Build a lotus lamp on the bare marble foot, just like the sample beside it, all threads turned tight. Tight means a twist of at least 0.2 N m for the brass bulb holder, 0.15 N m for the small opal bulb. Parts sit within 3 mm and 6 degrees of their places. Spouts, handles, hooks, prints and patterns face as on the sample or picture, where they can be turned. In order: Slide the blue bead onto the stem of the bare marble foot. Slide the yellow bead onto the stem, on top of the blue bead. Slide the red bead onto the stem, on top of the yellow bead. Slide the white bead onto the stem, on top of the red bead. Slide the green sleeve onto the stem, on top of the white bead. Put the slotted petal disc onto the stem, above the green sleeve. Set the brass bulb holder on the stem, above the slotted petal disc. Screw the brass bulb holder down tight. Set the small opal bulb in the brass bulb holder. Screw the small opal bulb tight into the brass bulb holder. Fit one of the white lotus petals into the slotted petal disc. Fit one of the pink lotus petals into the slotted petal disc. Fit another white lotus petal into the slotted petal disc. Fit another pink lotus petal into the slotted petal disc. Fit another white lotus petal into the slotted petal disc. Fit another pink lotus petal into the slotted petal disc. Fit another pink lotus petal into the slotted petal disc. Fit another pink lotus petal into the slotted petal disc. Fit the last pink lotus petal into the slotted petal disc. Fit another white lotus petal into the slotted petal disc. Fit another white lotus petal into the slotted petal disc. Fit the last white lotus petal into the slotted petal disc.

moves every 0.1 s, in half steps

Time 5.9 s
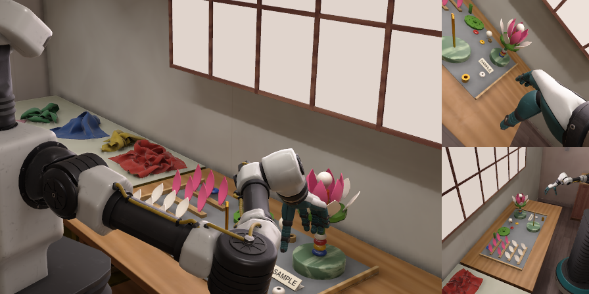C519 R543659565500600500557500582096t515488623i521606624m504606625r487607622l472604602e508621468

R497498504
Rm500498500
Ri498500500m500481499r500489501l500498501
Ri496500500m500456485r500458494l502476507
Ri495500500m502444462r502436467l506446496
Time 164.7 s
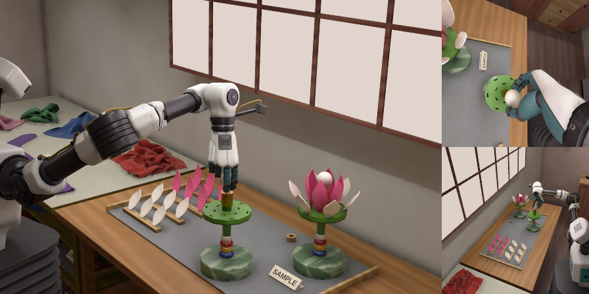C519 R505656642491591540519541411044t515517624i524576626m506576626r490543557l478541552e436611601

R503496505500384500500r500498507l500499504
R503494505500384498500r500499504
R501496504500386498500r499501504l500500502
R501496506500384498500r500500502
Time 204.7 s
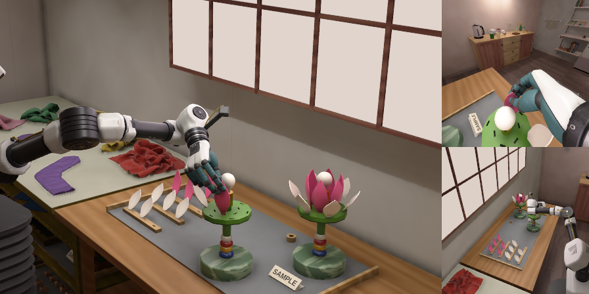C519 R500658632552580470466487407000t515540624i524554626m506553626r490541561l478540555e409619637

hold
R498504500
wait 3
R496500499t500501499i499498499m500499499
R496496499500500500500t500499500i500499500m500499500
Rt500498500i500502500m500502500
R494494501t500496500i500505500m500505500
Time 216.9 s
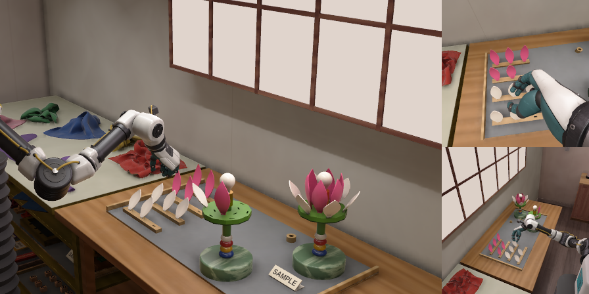C519 R451684726458580543590535525023t515528624i523566626m506565626r490540566l478539559e386660651

R461562540480452511500
R454570547476444512500
R452568547476446512500
R460554536480456511500
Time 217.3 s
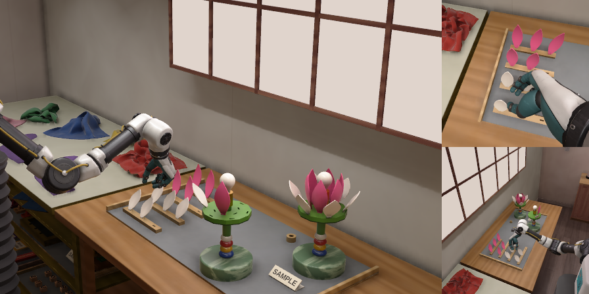C519 R442698733440579513574547548023t515528624i523566626m506565626r490540566l478539559e385667673

R470536522487468508500
R485516508
R492504501498494500500
hold
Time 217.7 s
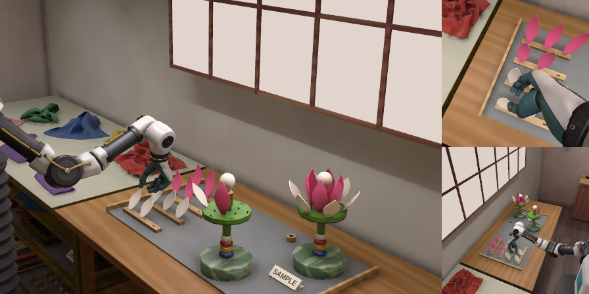C519 R440701735438578503567551554023t515528624i523566626m506565626r490540566l478539559e384668682

hold
hold
R492506501t500504500i500494500m500494500
R482516499
R472528500t500504500i500494499
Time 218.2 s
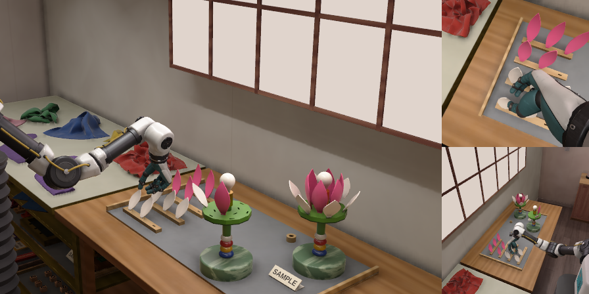C519 R438703735438578503567551554016t516530624i523562626m506561626r490540566l478539559e383669682

R468532499t499504500i500493499m500494499
R470532499m500494500
R476524500498500500500t500504500i500496500
R484512501t500504500i500496500m500495500
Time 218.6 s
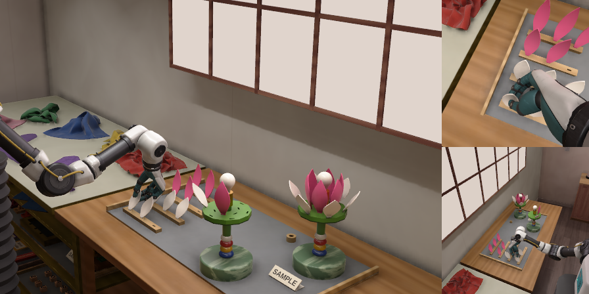C519 R433709735438578503567552553006t515534624i524555625m506555626r490540566l478539559e379673679

Rt500504500i500496500m500496499
Rt500504500i500496500m500497500
Rt500504500
Rt500503499i500499499m500498499r500500499l501500500
